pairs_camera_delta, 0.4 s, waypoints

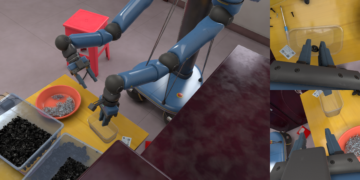R -219 -35 1188, 53 84 16, -75 54 -38, 50. L -140 138 1102, -27 72 64, -49 -67 56, 22. Camera 1522, 9 -68 -73

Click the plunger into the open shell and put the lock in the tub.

R: position x=+0 y=+0 z=+0 | L: position x=-1 y=+8 z=+7 rotation rx=-0.1 ry=+0.0 rz=+0.1 grip=-6
